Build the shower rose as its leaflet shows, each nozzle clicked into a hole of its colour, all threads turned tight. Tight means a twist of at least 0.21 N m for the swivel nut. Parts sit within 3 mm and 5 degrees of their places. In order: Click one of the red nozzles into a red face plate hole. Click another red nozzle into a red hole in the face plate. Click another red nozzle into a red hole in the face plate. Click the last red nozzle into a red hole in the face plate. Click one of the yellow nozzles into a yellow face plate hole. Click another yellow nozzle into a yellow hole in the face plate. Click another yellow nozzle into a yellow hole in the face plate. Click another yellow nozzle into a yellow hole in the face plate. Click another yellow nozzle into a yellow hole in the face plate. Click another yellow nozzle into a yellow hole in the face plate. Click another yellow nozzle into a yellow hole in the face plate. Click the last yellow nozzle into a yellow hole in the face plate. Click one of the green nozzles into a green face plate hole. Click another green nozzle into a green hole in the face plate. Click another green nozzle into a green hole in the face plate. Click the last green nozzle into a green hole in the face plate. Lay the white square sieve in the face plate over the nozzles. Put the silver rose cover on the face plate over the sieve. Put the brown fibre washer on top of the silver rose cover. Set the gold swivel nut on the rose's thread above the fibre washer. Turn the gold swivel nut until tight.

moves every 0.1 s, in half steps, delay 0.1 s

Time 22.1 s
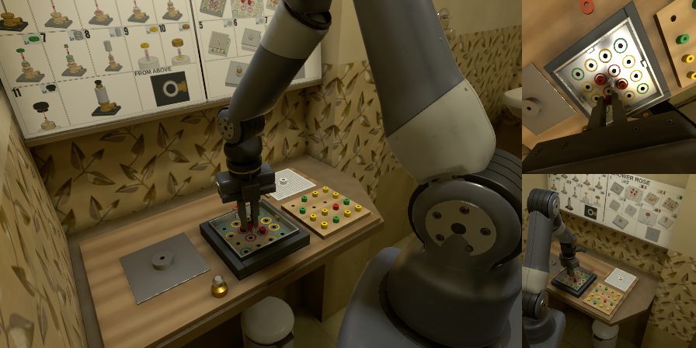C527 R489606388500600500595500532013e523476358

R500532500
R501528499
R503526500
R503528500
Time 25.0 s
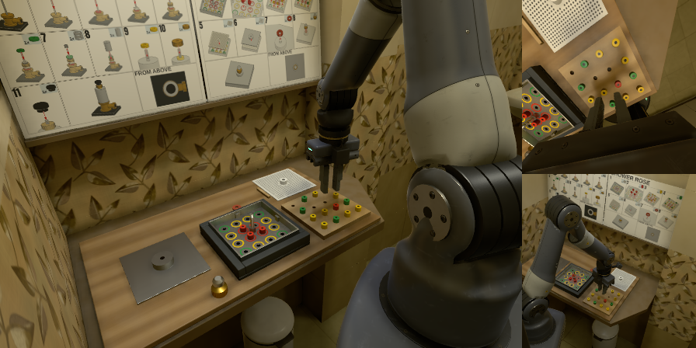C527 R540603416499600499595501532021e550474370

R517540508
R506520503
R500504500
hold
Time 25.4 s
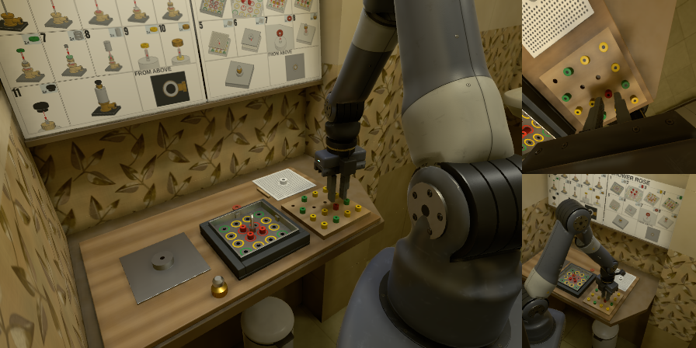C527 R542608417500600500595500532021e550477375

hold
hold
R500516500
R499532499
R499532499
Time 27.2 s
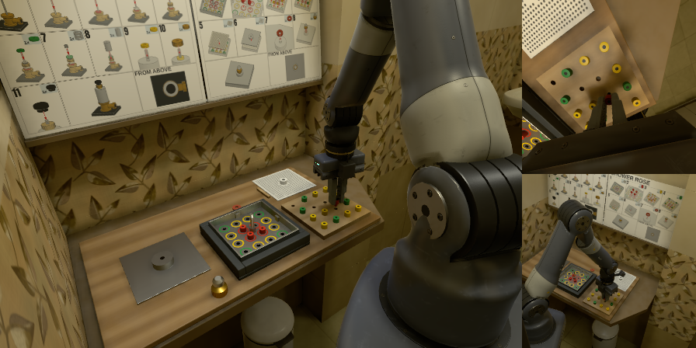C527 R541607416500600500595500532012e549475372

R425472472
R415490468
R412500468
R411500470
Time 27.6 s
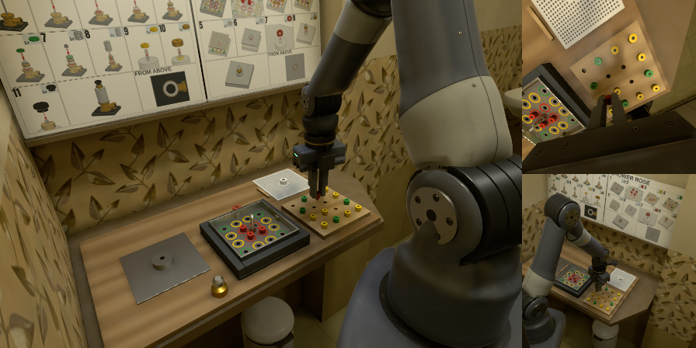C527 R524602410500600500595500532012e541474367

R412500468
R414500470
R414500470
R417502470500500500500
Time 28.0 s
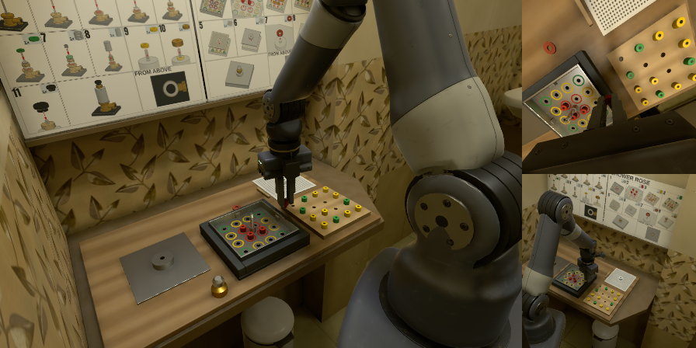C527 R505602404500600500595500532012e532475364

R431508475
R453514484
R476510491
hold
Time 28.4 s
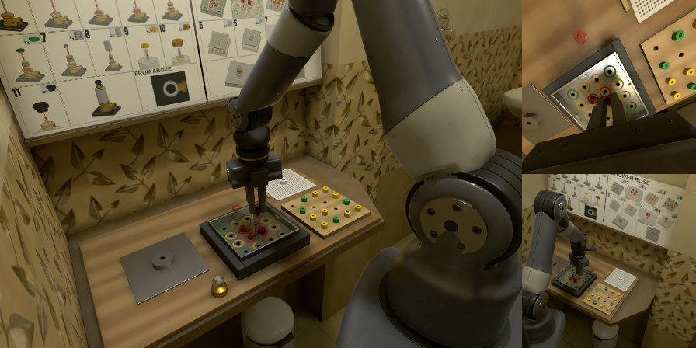C527 R491604399501600500595499532012e525478363

hold
R503500500
hold
hold
R503516500
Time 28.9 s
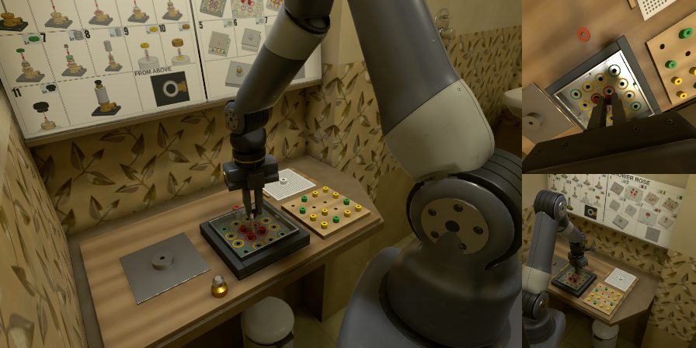C527 R491604399500600500595500532012e525478363

R503532500
R501534501
R500528500
R500524500
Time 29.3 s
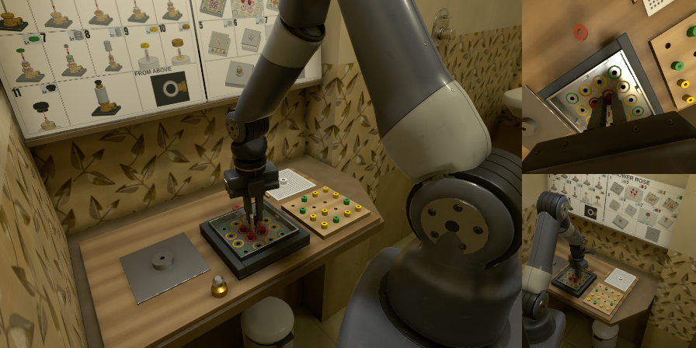C527 R491610399500600500595500532012e522481367

R501530499
R501522499
R501508499
hold
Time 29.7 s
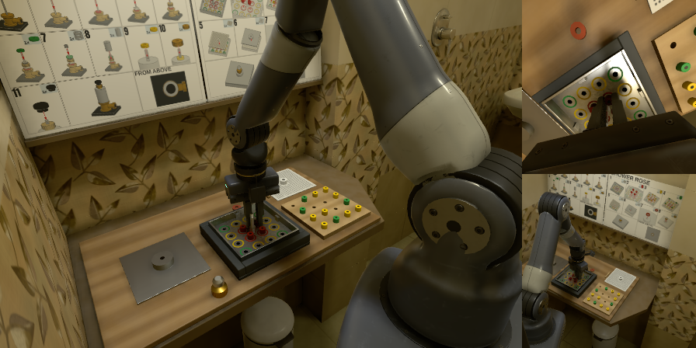C527 R491612399500600500595500532013e521482367

hold
R501502499500500500510
R501502499500500500508
hold
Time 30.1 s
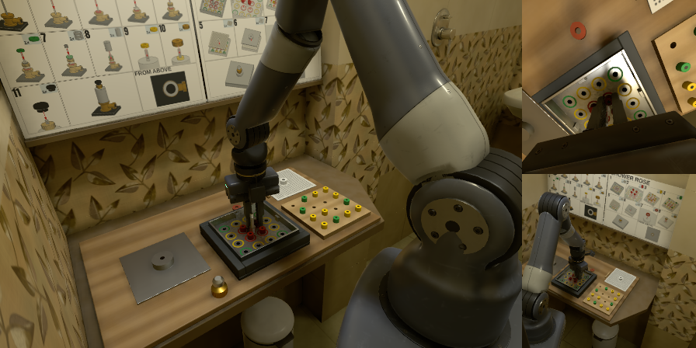C527 R491613399500600500595500532021e521482367

hold
R501490501
R501454501
R504420501
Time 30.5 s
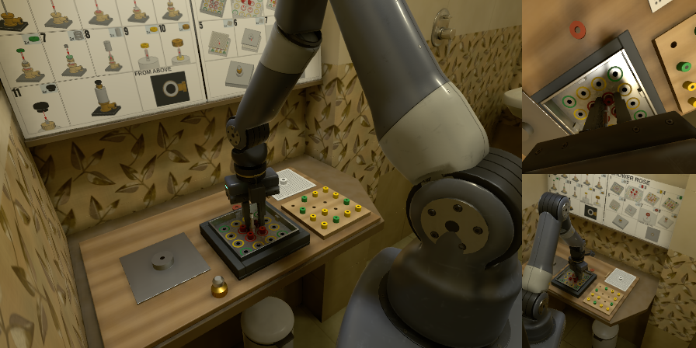C527 R491611399500600500595500532021e523480365

R529422504
R556444510
R574470514
R583490516
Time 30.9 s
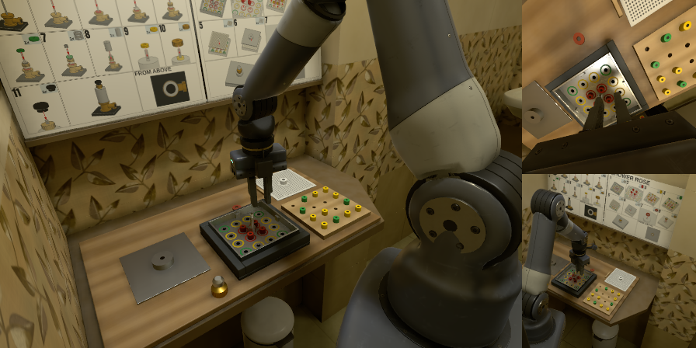C527 R499596401500600500595500532021e534472359

R587502517
R587510517
R580526516
R567542513
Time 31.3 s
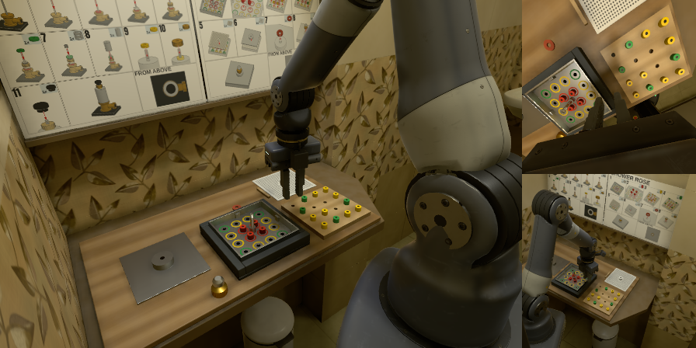C527 R518597404500600500595500532021e542471361

R544550508
R521548503500500500500
R507530501
R503508500
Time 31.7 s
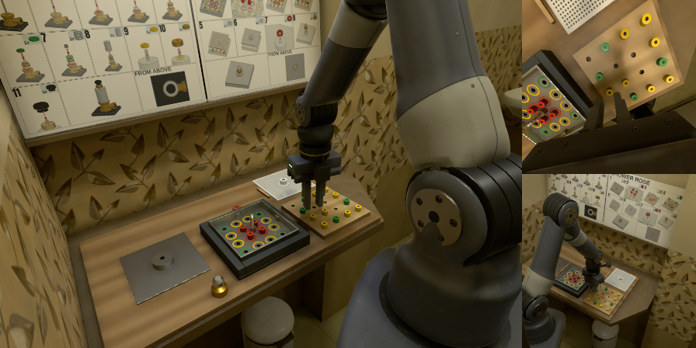C527 R526608406500600500595500532021e542475369

hold
hold
R500518500
R499534499
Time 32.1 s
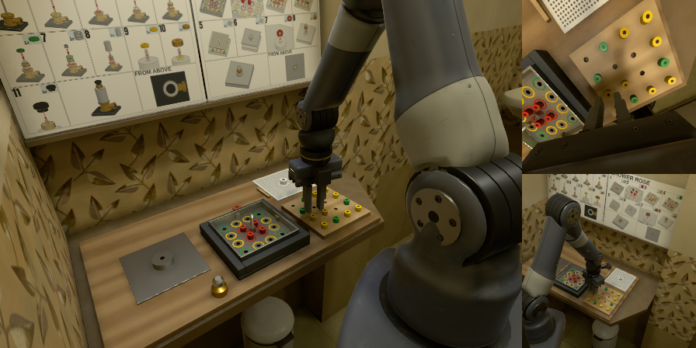C527 R526608406500600500595500532021e541476371

R499532499
R500520500
hold
R500502500
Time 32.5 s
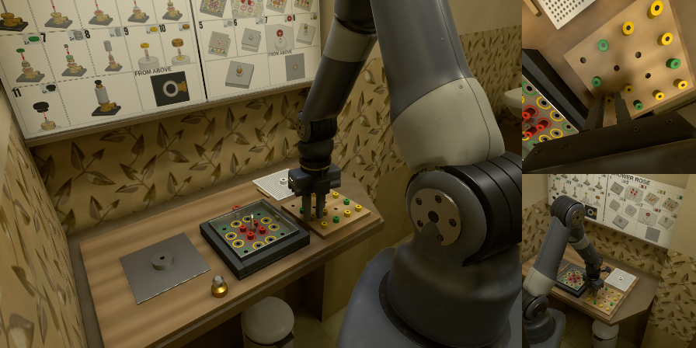C527 R526615406500600500595500532021e539479375

R500500500500500500479
hold
hold
R501498499
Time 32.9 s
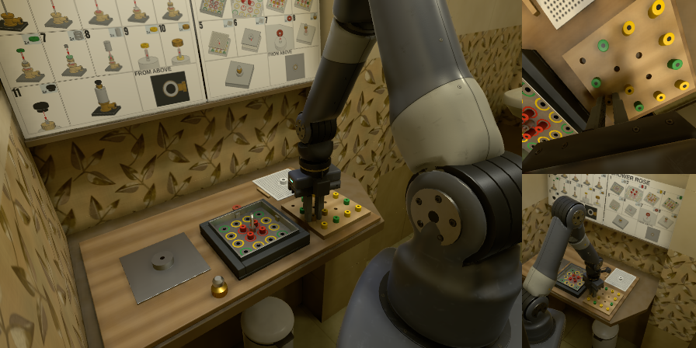C527 R526615406500600500595500532014e539479375

hold
hold
hold
R500472500
R494446500
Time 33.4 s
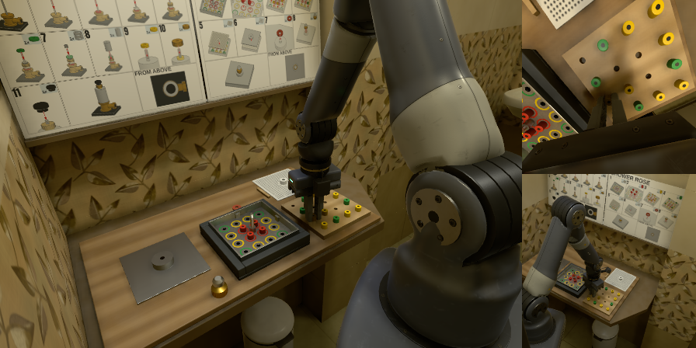C527 R526614406500600500595500532012e540477373

R469444496
R439454493
R416472491
R406492490
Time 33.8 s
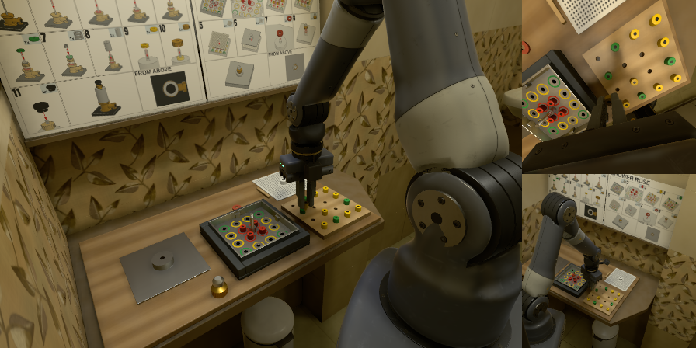C527 R517603405500600500595500532012e537474364

R403500490
R403500490
R405500489
R407502488
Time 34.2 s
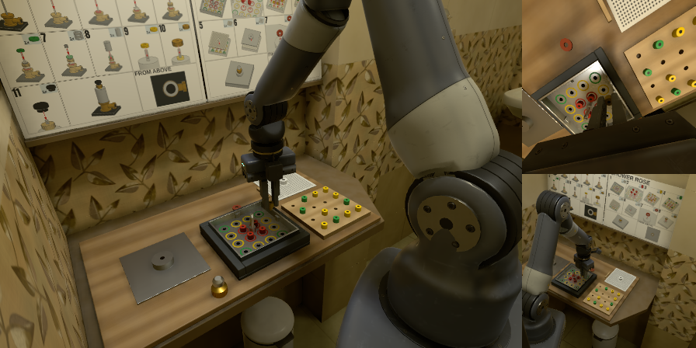C527 R495602403500600500595500532012e527477364

R423508489
R446516494
R473512497
hold
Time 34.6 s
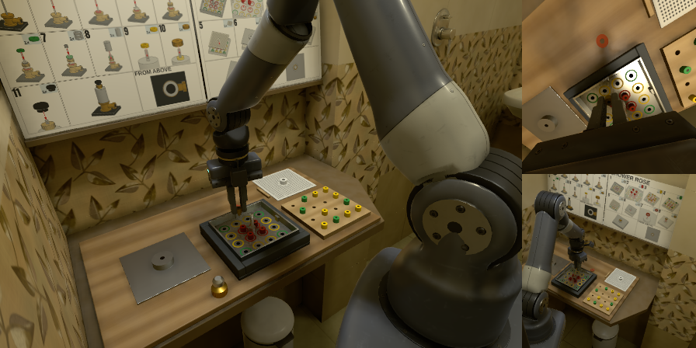C527 R480605401500600499595500532012e519481365

hold
hold
R501514501
R501528501
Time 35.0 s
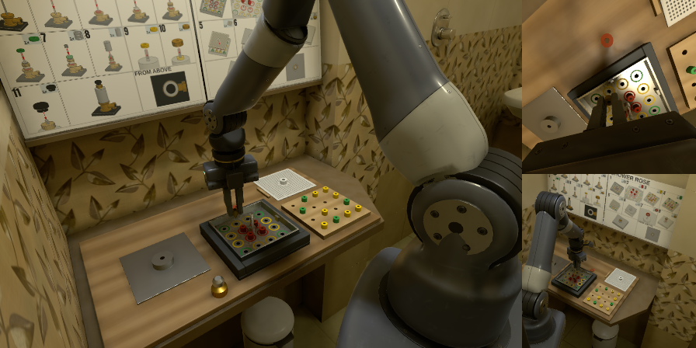C527 R480605401500600500595500532012e518482365

R501530501
R503526500
R503526500
R501528499
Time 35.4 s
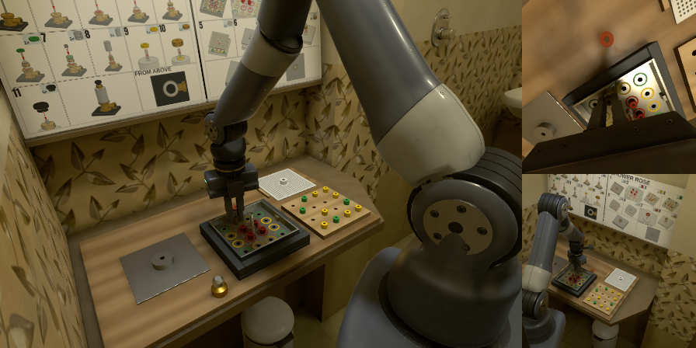C527 R480611401500600499595500532012e516485368

R501518499
R501502499
R503500500
hold
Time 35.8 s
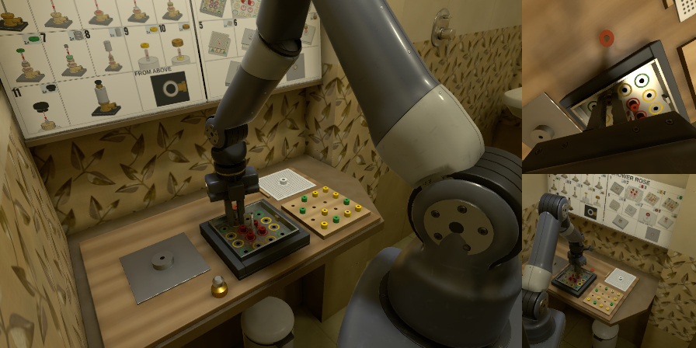C527 R480612401500600500595500532013e516485368

hold
R501500499501500499510
R501500499501500499508
hold
R501498501
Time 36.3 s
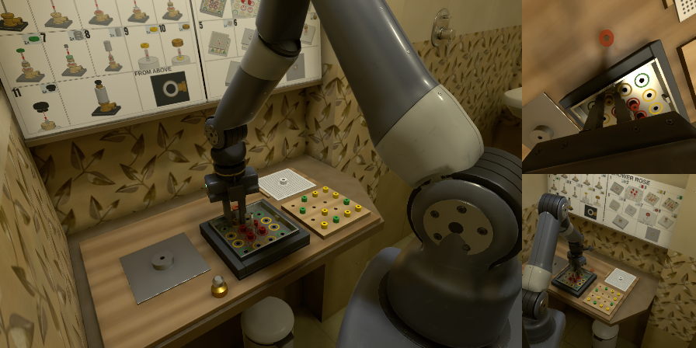C527 R480612401500600500595500532021e515485368

R501482501
R500454500
R515438498
R544436497
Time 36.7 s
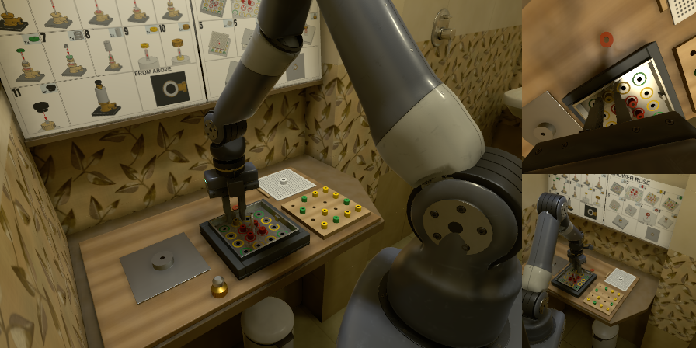C527 R480606401500600500595500532021e520481364

R572450495
R586472495
R595490494
R597498494
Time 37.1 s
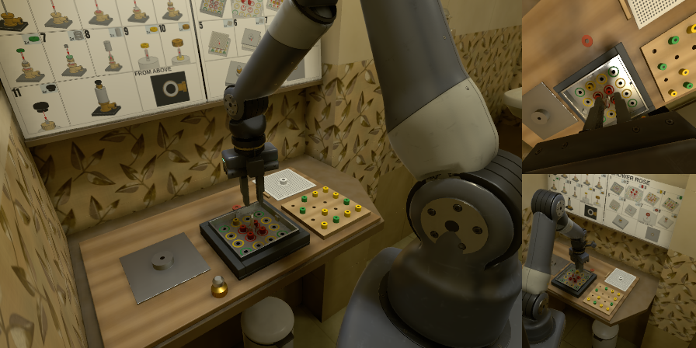C527 R496597400500600500595500532021e532473359

R596500493
R599504493
R597512494
R592524495500500500500
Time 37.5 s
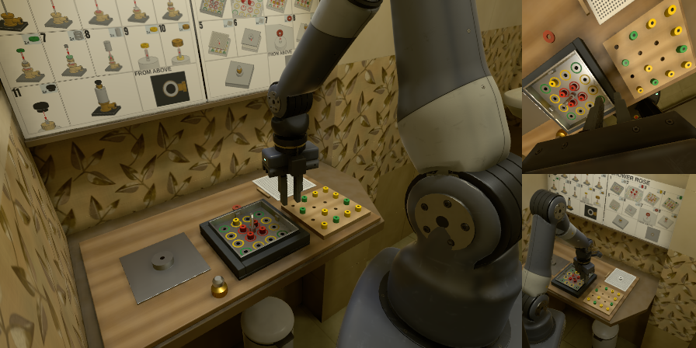C527 R517598399500600500595500532021e542470358

R575536495
R547548497
R521540498
R508518500
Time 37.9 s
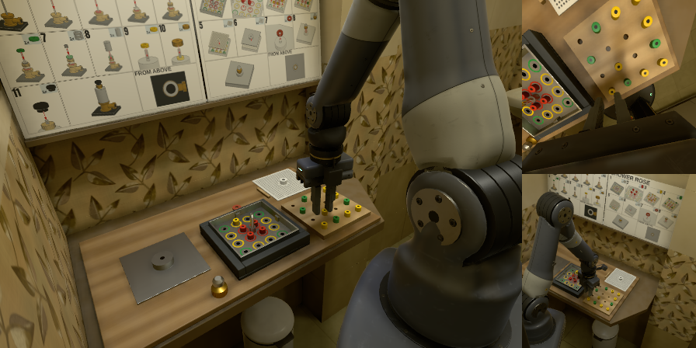C527 R531607398500600500595500532021e544472365

hold
hold
hold
hold
R499518499
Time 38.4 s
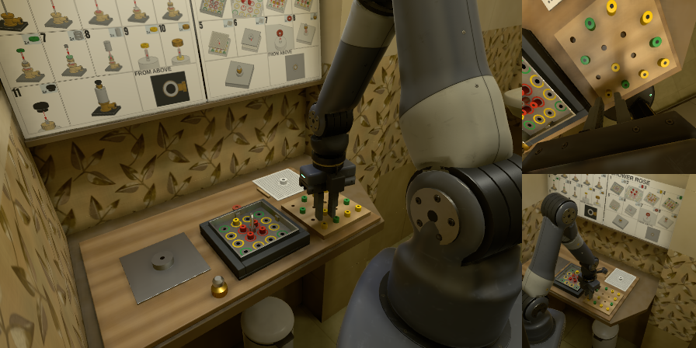C527 R532608398500600500595500532021e544472365

R499534499
R501532499
R501520499
R500510500
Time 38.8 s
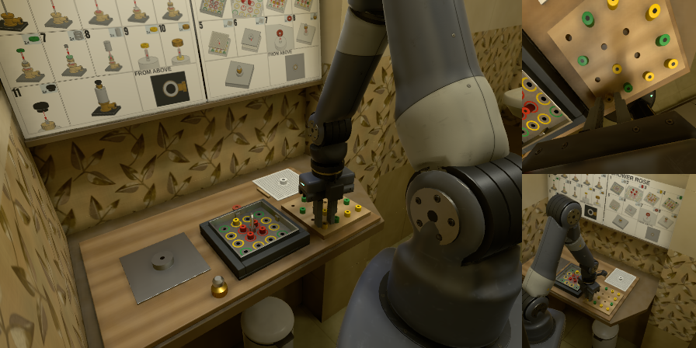C527 R531614398500600500595500532021e542476371

hold
hold
R501500499500500500479
hold
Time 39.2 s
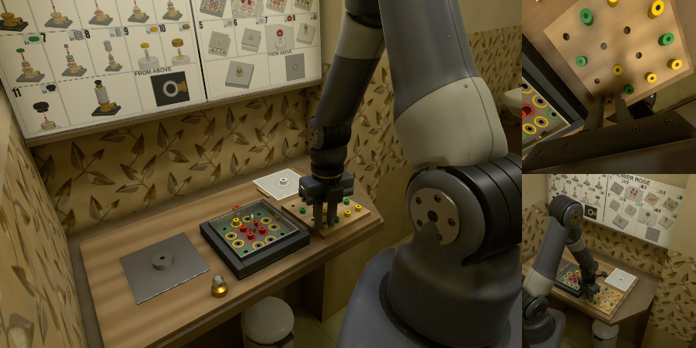C527 R531615398500600500595500532020e542476372

hold
hold
hold
hold
R500472500
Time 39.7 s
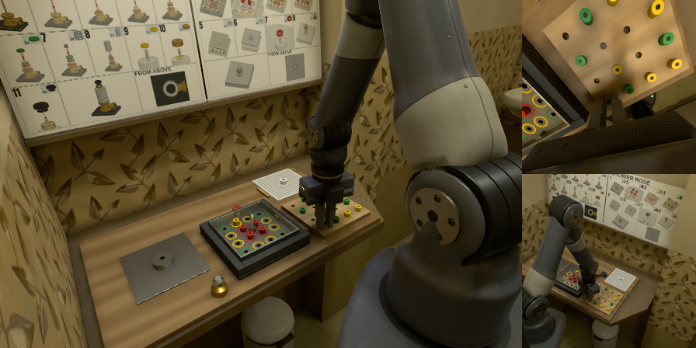C527 R531615398500600500595500532013e542476372

R496446499
R473442488
R444452478
R427472471
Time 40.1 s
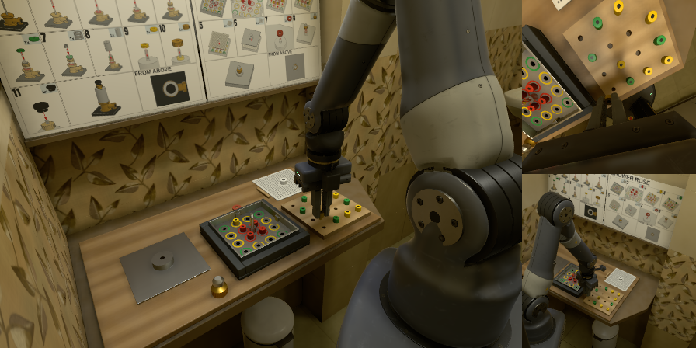C527 R525603396500600500595500532012e543470360

R416490467
R415500465
R416502467
R431508472
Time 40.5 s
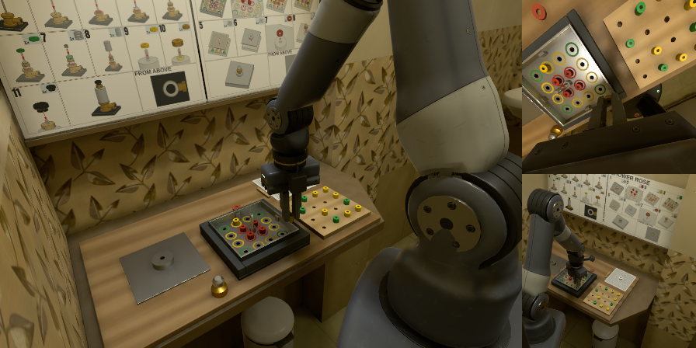C527 R507602388501600500595499532012e534471356

R451516479
R474512490
hold
hold
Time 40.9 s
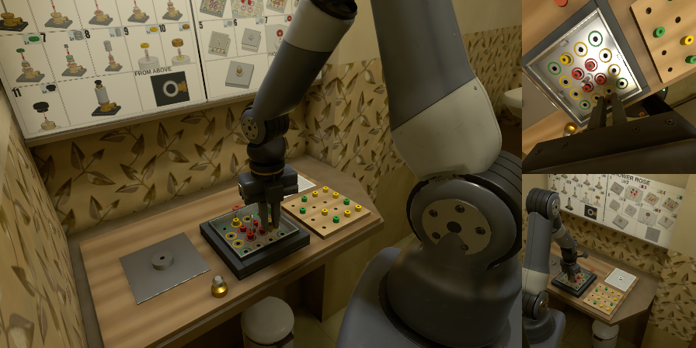C527 R500604386500600500595500532012e529473356

R501500501
R501504501
R501516501
R501530501
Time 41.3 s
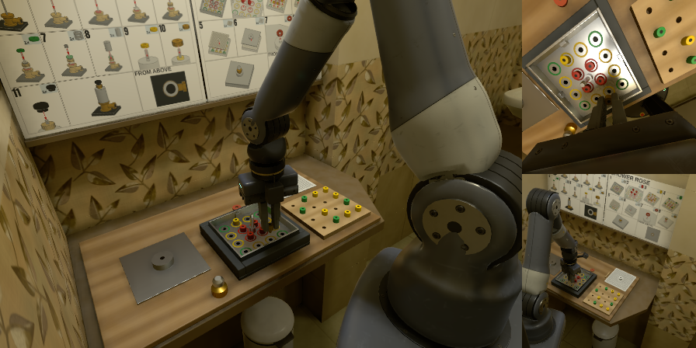C527 R500606386500600500595500532012e528473357

R503532500
R501528499
R501526499
R501528501
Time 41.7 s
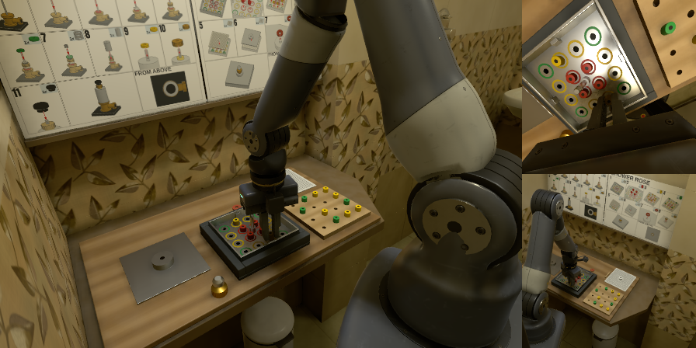C527 R500611386500600500595500532012e525476361

R501520501
R500502500
hold
R501500499
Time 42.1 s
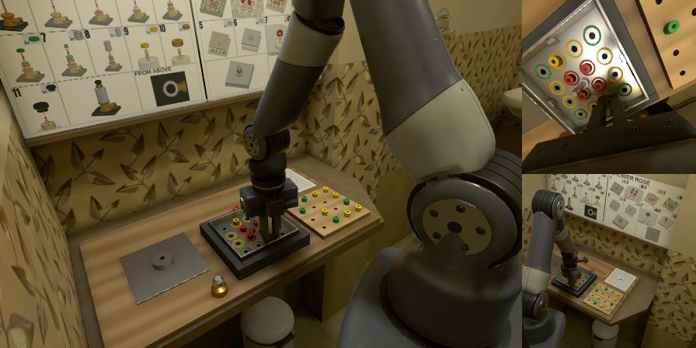C527 R500612386500600500595500532013e524477361

hold
hold
R501500501500500500510
R501500501500500500508
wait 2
